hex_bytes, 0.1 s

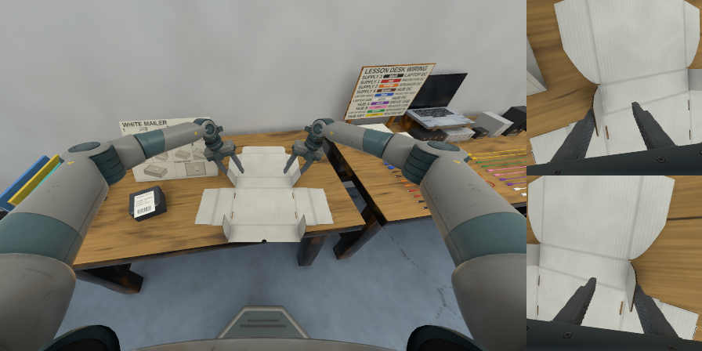R 143 612 589, -34 94 0, 94 34 1, 66. L -137 612 589, 34 94 0, 94 -34 0, 65. Base. Head 0 47. Camera 698, 0 73 68, 100 0 0

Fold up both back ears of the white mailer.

80279585980A80180092D80087185A7F8801802928800800800800800
